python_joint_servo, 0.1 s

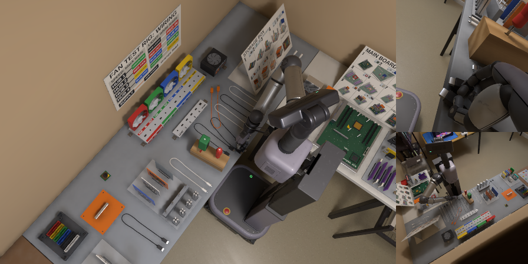R joints 92 58 27 134 34 9 -146, 201 -70 810, -29 10 -95, 33 94 0, 0, tips 15 33 90, 16 47 91, 5 36 62, -8 34 56. Torso joints 827. Base. Camera 123 560 2443, 18 -32 -93, -80 -60 5
arm.servo_j([1.612, 1.021, 0.470, 2.332, 0.598, 0.161, -2.546])
arm.gripper.move(0.000)
arm.move_thumb(0.015, 0.033, 0.090)
arm.move_index(0.016, 0.047, 0.091)
arm.move_middle(0.005, 0.036, 0.062)
arm.move_ring(-0.008, 0.034, 0.056)
torso.move(0.827)
base.move(0.000, 0.000, 0.000)

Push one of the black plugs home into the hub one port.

arm.servo_j([1.580, 1.019, 0.490, 2.315, 0.586, 0.159, -2.543])
arm.move_thumb(0.015, 0.032, 0.090)
arm.move_middle(0.005, 0.037, 0.062)
